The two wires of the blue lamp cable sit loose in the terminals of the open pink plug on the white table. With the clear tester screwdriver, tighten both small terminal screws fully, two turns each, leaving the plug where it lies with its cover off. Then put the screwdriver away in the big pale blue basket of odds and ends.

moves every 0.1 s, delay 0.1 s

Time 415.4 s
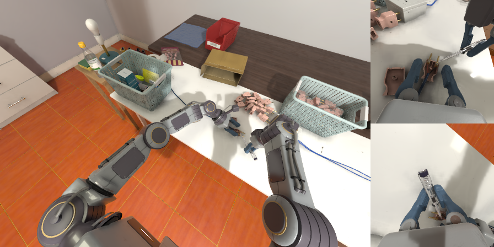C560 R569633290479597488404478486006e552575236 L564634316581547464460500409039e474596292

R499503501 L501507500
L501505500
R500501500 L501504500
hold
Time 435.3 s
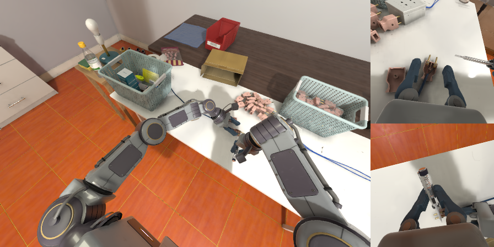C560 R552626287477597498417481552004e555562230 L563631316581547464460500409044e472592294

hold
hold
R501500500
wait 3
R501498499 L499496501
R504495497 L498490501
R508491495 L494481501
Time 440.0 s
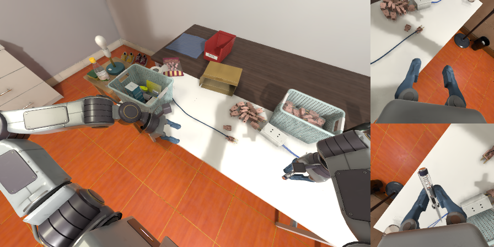C561 R591622266481598492461500592004e566562223 L494612299576564495494500400044e395564279

R500480500e502478500 L500480500e500478501
R500486500e503483500 L500487500e500482502
Re503490500
hold
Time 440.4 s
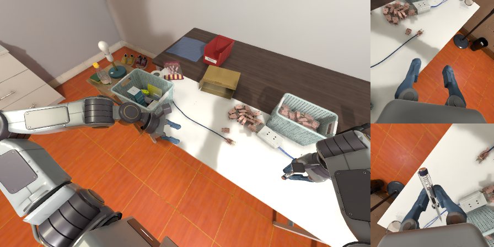C561 R592618263480598492463500593004e566558220 L495608298576564494492500400044e397560280

R500500500
hold
hold
hold
B500500503
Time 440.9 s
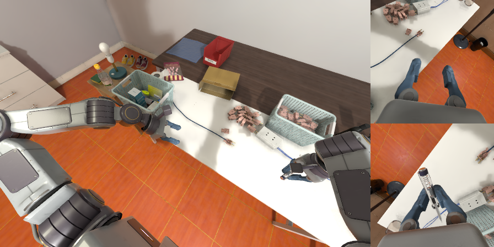C560 R591618265481598492463500593004e566557222 L494608299576564494493500400044e395559281

B500500512
B500500526
B500500540
B500500552
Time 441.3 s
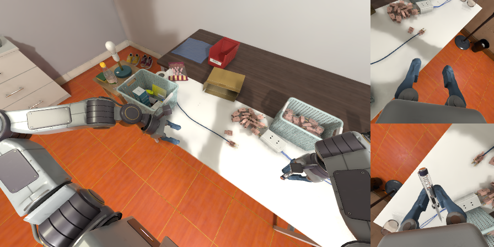C560 R591619268481598492460500592004e567558223 L492609299577564497496500400044e396560280

B500500561
B500500569
B500500574
B500500576
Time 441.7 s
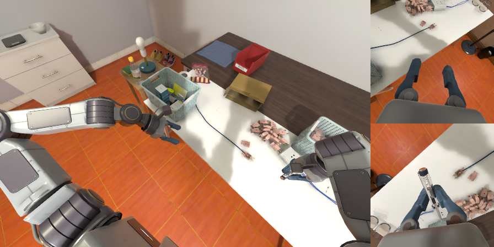C560 R590619270481598492460500592004e566559224 L491609301577564497496500400044e396561282

B500500576
B500500573
B500500568
B500500560
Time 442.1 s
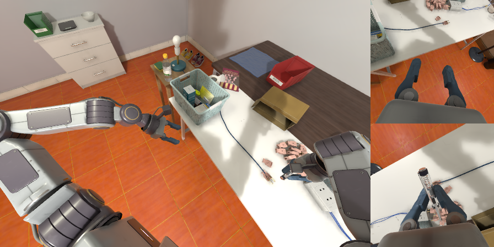C560 R586617270481598491460500592004e562557224 L487607301577564497496500400044e392559282

B500500550
B500500538
B500500524
B500500511
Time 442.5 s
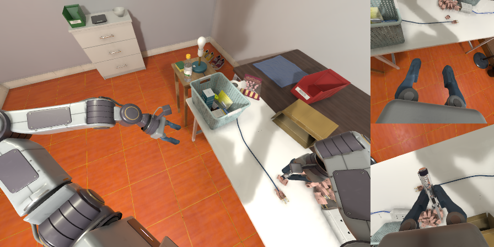C560 R592619267481598492461500592004e568559223 L494609299577564496494500400044e397561280

B502504502
B507511499
B514520499
B520529500
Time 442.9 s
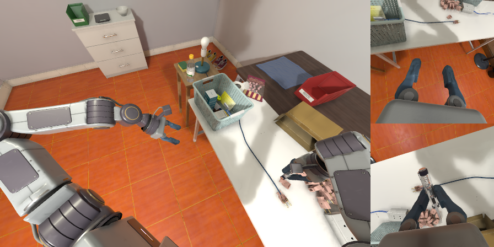C561 R589620267481598492461500592004e565560224 L491611300577564496495500400044e393562279

B524536500
B528543500
B532548500
B536553500
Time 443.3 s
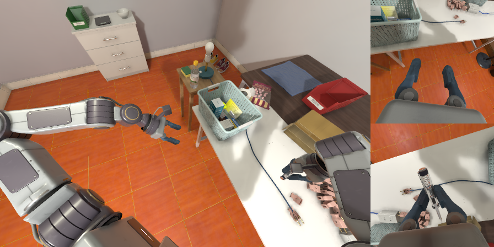C560 R589620269481598492462500593004e565559224 L492610303576564494493500400044e394561282

B538556500
B539557499
B539557499
B538557500
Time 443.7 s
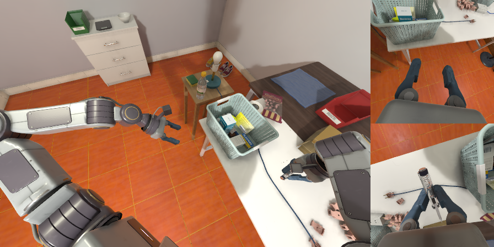C560 R590622272481598492463500593004e566561226 L493612306576564494493500400044e396563285

B536554500
B534550500
B531545500
B527540500
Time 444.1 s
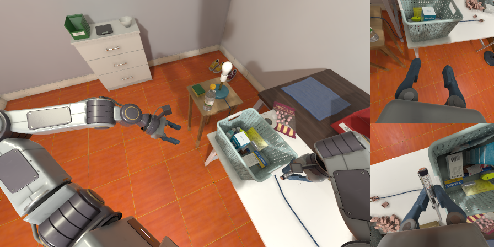C560 R591619271481598492462500592004e567559224 L493609304576564495494500400044e396561282

B522533499
B516524499
L501500498 B510516500
B505507500
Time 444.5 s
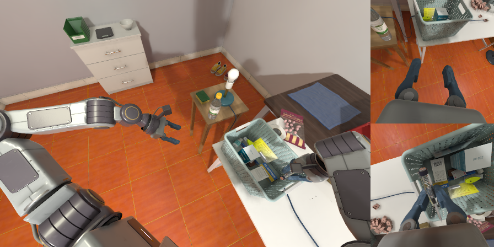C561 R589621267481598492462500592004e565561223 L492611301576564495494500400044e394563280

hold
hold
hold
hold
